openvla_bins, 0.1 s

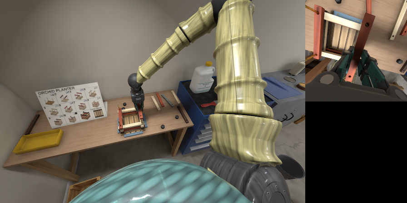R -95 44 787, 0 69 72, 97 -17 16, 21. Base. Head -27 46. Camera 782, 0 -69 -72

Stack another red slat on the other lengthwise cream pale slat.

128 129 128 128 128 128 0 128 128 128 128 128
